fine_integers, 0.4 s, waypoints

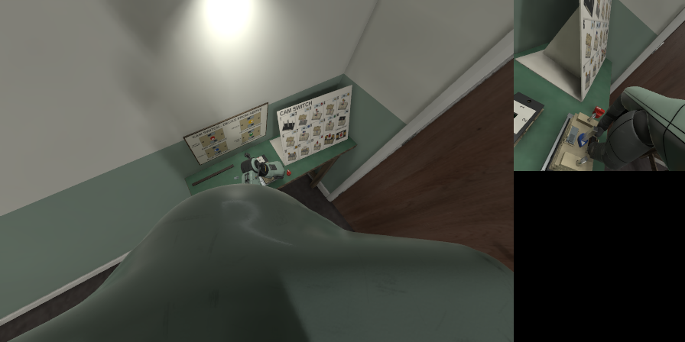R 492 -200 63, 1 -6 -100, 14 -99 6, 3, tips 20 41 148, 22 73 150, 8 52 89, -13 49 79. Camera 91 -14 965, 44 -10 -89, -22 -98 0
49162,-19986,6256,30769,2115,94,282,1961,4055,14822,2160,7259,15044,803,5235,8919,-1345,4867,7940

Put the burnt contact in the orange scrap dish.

49098,-19870,6244,30768,2117,102,0,1963,4502,14851,2256,6520,15059,802,5232,8925,-1343,4867,7951
